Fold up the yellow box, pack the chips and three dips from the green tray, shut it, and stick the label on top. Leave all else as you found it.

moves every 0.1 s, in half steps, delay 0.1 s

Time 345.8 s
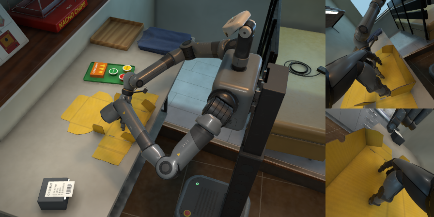C545 R459829562499600499456499410056t517496623i528594625m506544573r487540565e544755622 L464799531507599513478514403057t517503624i528404625m506456575r487459566e514773441

hold
Rt500501501 L487508495t500497500i500503500
L470518468497502499500t500493498i499509496
L455528439496506500500t500489493i499511492
L448532429495506498500t500489488i499511487
L448530429495506498500t501490490i500505495
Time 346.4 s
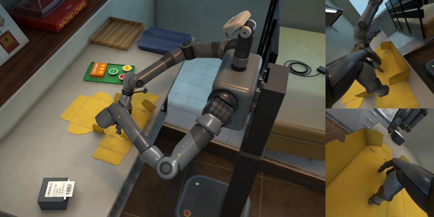C545 R459829562499600500456499410056t517496624i528593625m506544573r487540565e544755621 L459802523507599511476513404041t517494620i527415620m506456575r487459566e514771440

L449530431495506498500t501490499i500509499m500500498r500500499
L449530431495506498500t500499497i500502496m500500499r500500501
L449532431497504497500t500497499i500504498r500501500
L453534436495504498500t500488497i499511497m500500498r500500498
L462542449496504500500t500501496i500498497m500500501r500500501
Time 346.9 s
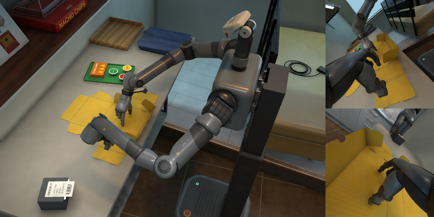C545 R459829562499600500456499410056t517496624i528593625m506544573r487540565e544755621 L447809503509599508472510405029t517485612i527423613m506456574r487460566e511768439

L474552468t500498499i500502498m500501500r500500499
L484560483497502499500t500505496i501494497m500500502r500500501
L490566492t500504499i501496500
L492568497r500500501
L493562499i500498500
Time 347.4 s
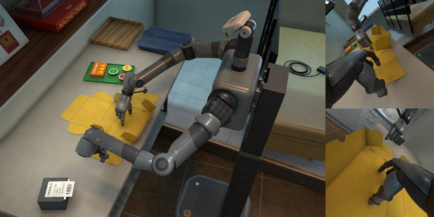C545 R459829562499600499456499410056t517496624i528593625m506544573r487540565e544755621 L443823496509599506470509405028t517484609i527423610m506456575r487460566e509769443

L493536499
L494514501
hold
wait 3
L495508502
L495510502
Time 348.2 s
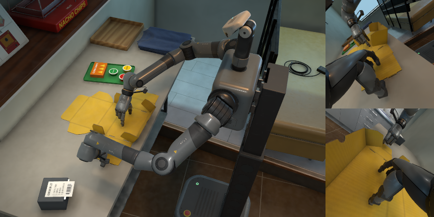C545 R459829562499600499456499410056t517496624i528593625m506544573r487540565e544755621 L443829496509599506470508405030t517486609i527422610m506456575r487460567e509770445

L495510502
L493510503
L493510503
L495508502
L495506502
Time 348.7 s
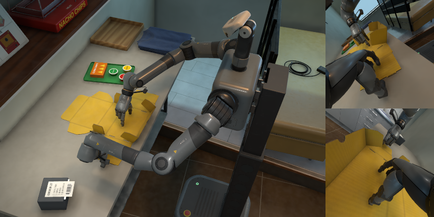C545 R459829562499600499456499410056t517496624i528593625m506544573r487540565e544755621 L443830496509599506470508405030t517486609i527422610m506456575r487460567e509771445

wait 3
L495506502
L495508502
L495510502
hold
L495508502
hold
hold
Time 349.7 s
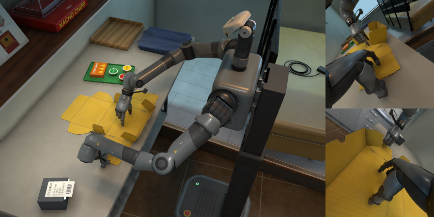C545 R459829562499600500456499410056t517496624i528593625m506544573r487540565e544755621 L443831496509599506470508405030t517486609i527422610m506456575r487460567e509771445

L495508504t500501500
L495508509
L497508512
L498508516
L501508517t499500500
L500508515
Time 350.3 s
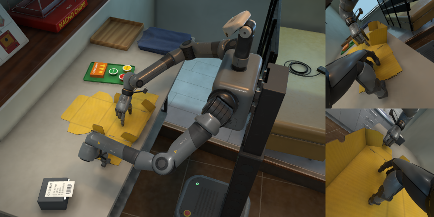C545 R459829562499600500456499410056t517496624i528593625m506544573r487540565e544755621 L443831498509599506470508405031t517487608i527422610m506456575r487460567e510771446

L499506512
L496508511
Lt500498500
hold
Lt500497500
hold
Lt501497500
L496506511
L497498512t501497500
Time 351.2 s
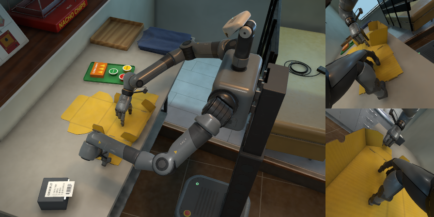C545 R459829562499600499456499410056t517496624i528593625m506544573r487540566e544755622 L444831498509599505470508405032t517487609i527422610m506456575r487460567e510772446

L498488514
L499478518t501496499
L499472522t500495498
L502468530t500494498
L506464537t500493497
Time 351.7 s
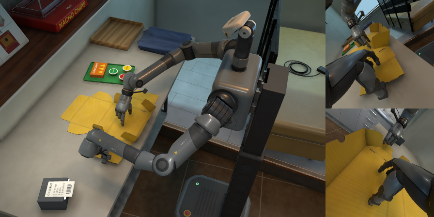C545 R459829561499600499456499410056t517495624i528592625m506544573r487540565e544755622 L444826499509599505470508405034t517489610i527422610m506456575r487460567e510771444

L508464542t500492497
L507476539504500498500t500491496
L497502512507500497500
L485526482508500494500t500493498
L480536465508500494500
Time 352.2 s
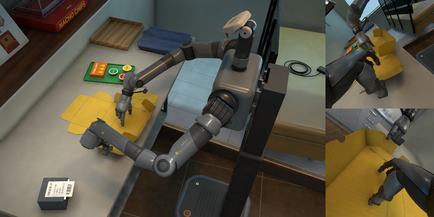C545 R459829562499600499456499410056t517496624i528593625m506544573r487540565e544755621 L446817503508599506470508405029t518484608i527422610m506456575r487460567e510770443

L479530468507502497500
L485516481t500501501
R504542509 L490506493t500505502
L495504498499498498500
hold
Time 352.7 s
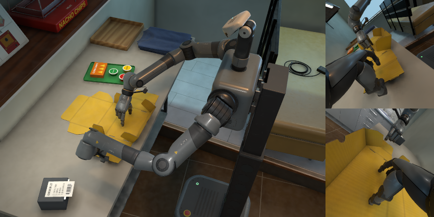C545 R459829562499600500456499410056t517496624i528593625m506544573r487540565e544755621 L443822497510599511470514406027t518482608i527422610m506456575r487460567e510770444

hold
L490534498505500506500t500497499i500504499
L488556492511500510500t500496499i500505499
L492546497511500506500
L494518507509500500500t500496500i500505500
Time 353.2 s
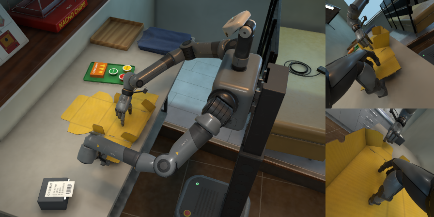C545 R459829562499600499456499410056t517496624i528593625m506544573r487540565e544755621 L443827496507599515470517406026t518483608i527425609m506456575r487460567e511772444

R504542509 L498506516t500496500i500505500
L501504522502500499500i500505500
R505542511 L502496523504502498500t500497500i500505500
L499486518505502498500t500503500i500505500
L497482512507500497500i500505500
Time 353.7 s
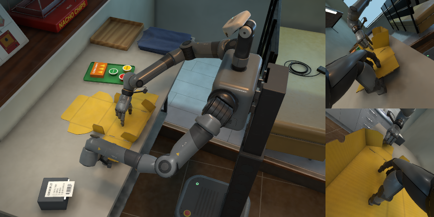C545 R459829562499600499456499410056t517496624i528593625m506544573r487540565e544755621 L444828499506598521469522407018t518478608i526432609m506456575r487460567e512774445

L496482511507500497500i500505500
L495480509507500497500i500505500
L495480509507500497500i500505500
L498484510507500497500i500505500
L499486512507500497500i500505500
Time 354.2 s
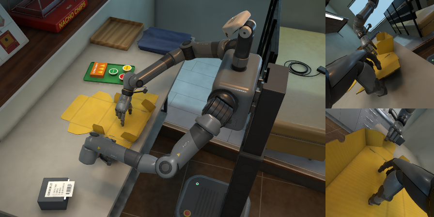C545 R459829562499600499456499410056t517496624i528593625m506544573r487540566e544755621 L445822502508596527470529409018t518482608i525440609m506456575r487460567e513773444

L497488512505500496500i500505500
L497492512505500496500i500505500
L493498510i500505500
L490502507502500499500t500497499i500502498
Lt500489498i499507495m500500497r500500498
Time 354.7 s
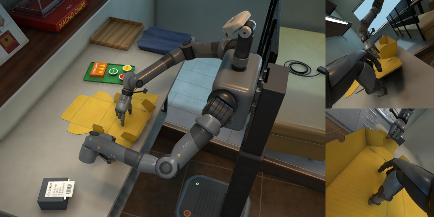C545 R459829562499600499456499410056t517496624i528593625m506544573r487540565e544755621 L445818504511594532470534411014t518482608i524447609m506456575r487460567e513774444

L491504504t501481495i499512490r500500497
Lt502478493i499515488m500500497r500500497
L494504507497500499500i499510492m500500497r500500497
L497500519480500505500t502480492i499515491m500500497r500500497
L502496530464500512500t502481491i499516489m500500497r500500497e499484483
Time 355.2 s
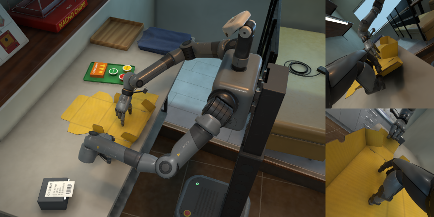C545 R459829562499600499456499410056t517496624i528593625m506544573r487540566e544755621 L445818505510594532471534411000t518470606i524454604m506456571r487460563e512774444

L503490536458500514500t503479490i499518487m500500497r500500497e493480485
L503484536459502512500t503479488i499518484m500500497r500500497
L503472536467502510500
L503462536475502509500t503479488i499518483m500500497r500499498
L506460541478502505500
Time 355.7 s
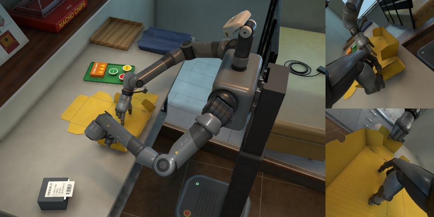C545 R459829562499600500456499410056t517496624i528593625m506544573r487540566e544755621 L448814511500600500469500405000t518469608i524454607m506456567r487460559e510769442

L507464550480502505500
L511472559478502505500m500499498r500499499
L513480562478502505500
L514488566478502505500
L514494564478502505500
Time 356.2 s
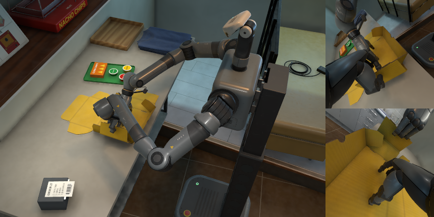C545 R459829562499600500456499410056t517496624i528593625m506544573r487540566e544755621 L452804522493598480470479407000t518469608i524454607m506455563r487458557e504766448

L506500543486502502500t503480489i499519481r500499499
hold
hold
hold
L491508504
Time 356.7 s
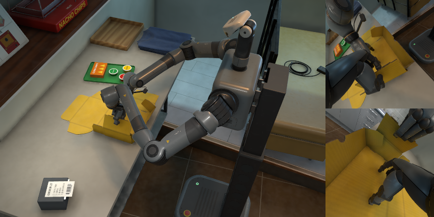C545 R459829562499600500456499410056t517496624i528594625m506544573r487540565e544755621 L455802530489595470472468409000t518469608i524454607m506455563r486457556e501765454

L488508497505502496500t501489495i499511491
L481506482512502492500t500499500i500501500
L477506469518502492500t500501500i500499500
L475506465520502491500t500502500i500498501
L475506465520500491500t500502500i500498501
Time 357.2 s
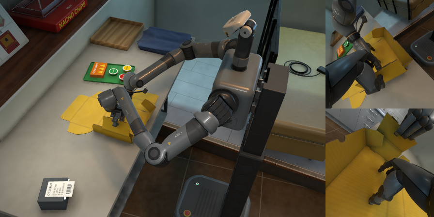C545 R459829562499600500456499410056t517496624i528594625m506544573r487540565e544755621 L454802527492597478470476408000t518470608i524454608m506455563r486457556e503766450

L476506462521500493500t500503500i500498501
R504542509 L477506458525500491500t500507499i501488500m500501504r500502504
L473506451528500489500t500512500i502481500m500502507r500503506
L471494451526500490500t499513501i502478500m500501508r500502508
L470468463518500492500t499511504i501483501m500500507
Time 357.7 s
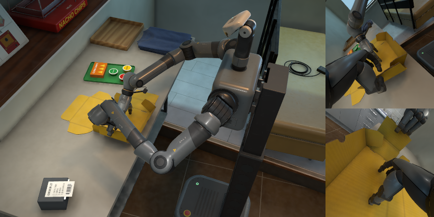C545 R459829562499600500456499410056t517496624i528594625m506544573r487540566e544755621 L450802516499600500469499405012t518478608i525442608m506456567r487459559e508767443

L459466497r500500504
L442494542499498498500t500501500m500500503r500500503
L428522579494498501500t500498497
L421534593490498502500t500496497
L423536592490498502500t500496498
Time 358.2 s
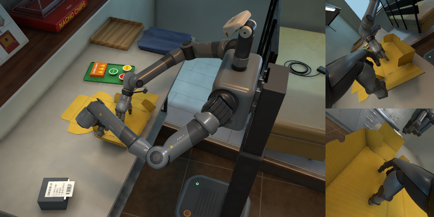C545 R459829562499600499456499410056t517496624i528593625m506544573r487540565e544755621 L438798519502600507470507405030t517487610i527425609m506456574r487460566e501764451

L426536588490496502500t500497499
L437532575491496504500
L464520542
L484510514
hold
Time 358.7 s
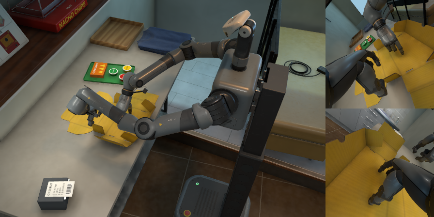C545 R459829562499600499456499410056t517496624i528593625m506544573r487540565e544755621 L423804538501600500472500404026t517483607i527425609m506456574r487460567e491755478

hold
hold
hold
L493508503
hold
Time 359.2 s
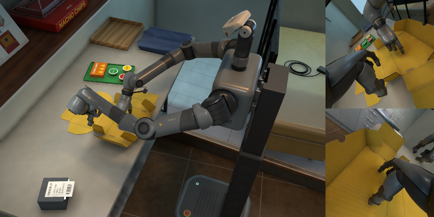C545 R459829562499600499456499410056t517496624i528593625m506544573r487540566e544755621 L423804538500600500472500404026t517483607i527425609m506456574r487460567e491755477

hold
hold
L493522503t500496500i499505499
L492536501t500495500
L494544501i499505500
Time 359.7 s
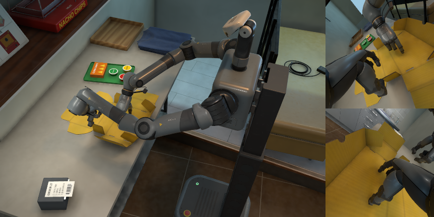C545 R459829562499600499456499410056t517496624i528593625m506544573r487540565e544755621 L423807538500600500472500404023t517481607i526428609m506456574r487460567e491755478

L494542501t500497500i499505500
L494542501t500498500
L492542501t500498500
L492542501t500497500
L494540501t500501500
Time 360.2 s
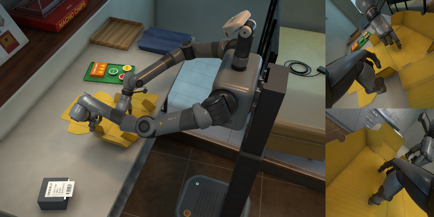C545 R459829562499600499456499410056t517496624i528593625m506544573r487540565e544755621 L423817538500600500472500404015t517476608i526434609m506456574r487460567e492757481

L494528501t501498499i500504499m500500499r500500499
Lt501494498i500507497m500500497r500500497
Lt500499500i500499500m500500501r500500501
Lt499500501r500500501
hold
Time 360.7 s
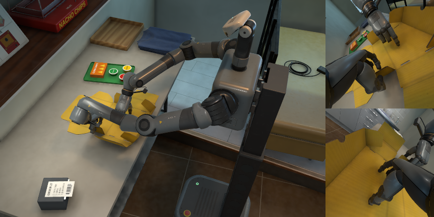C545 R459829562499600499456499410056t517496624i528593625m506544573r487540565e544755621 L423820537499600500472500404010t518473607i525437607m506457574r487460566e492757484

hold
hold
L494506501
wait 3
Lt500495500i499504501
hold
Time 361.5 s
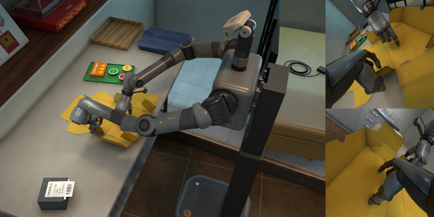C545 R459829562499600499456499410056t517496624i528593625m506544573r487540566e544755621 L423820537499600500472500404012t517474608i526434608m506456575r487460567e492757483

Li499505500
Li499506500
Lt500499500i499505500
Lt500499500i499505500
Lt500498500i499506500
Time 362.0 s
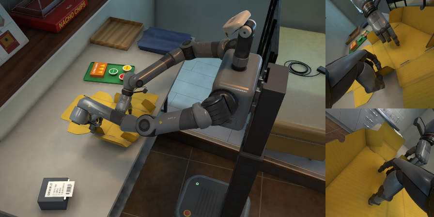C545 R459829562499600499456499410056t517496624i528593625m506544573r487540565e544755621 L423820537499600500472500404003t517469608i525442609m506456575r487460567e492757483

Lt500497500i499506500
Lt500496500i499505500
Lt500498500
Lt501495497i500505496m500500499r500500499
Lt502487493i499512491m500500497r500500497
Lt504480487i499518484
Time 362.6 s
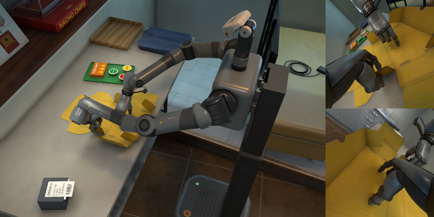C545 R459829562499600499456499410056t517496624i528593625m506544573r487540565e544755621 L423820537499600500472500404000t517466608i524449609m506456575r487460566e492757483

Lt504479487i499519484m500500497r500500497
Lt504478487i498520483m500500497r500500497
Lm500500497r500500497
Lm500500497r500500497
L492504497m500500497r500500497
